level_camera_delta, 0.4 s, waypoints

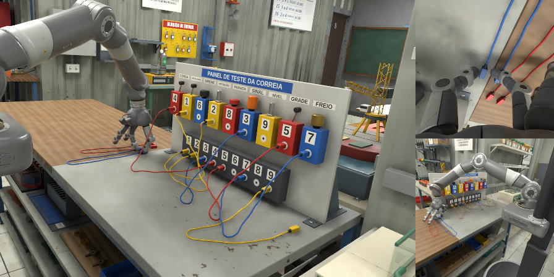R -245 437 1353, 10 99 5, -83 5 56, 23, tips 0 -24 176, 30 125 157, 0 22 178, -30 124 157. Base. Camera 467, 2 27 96, 100 -9 0

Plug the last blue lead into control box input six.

R500511500500499500490t500505500i500500500m500495500r500500500 B500500500
